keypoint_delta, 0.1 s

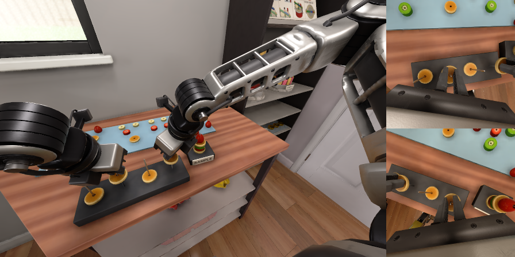R -70 286 265, -35 91 23, 55 0 84, 13. L -201 286 206, -3 91 42, 100 0 8, 13. Base. Camera 388, 0 59 81, 100 0 0

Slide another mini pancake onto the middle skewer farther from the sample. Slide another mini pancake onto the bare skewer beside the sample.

R500521500503500505498500497 L500521500496500500505500500 B500500500
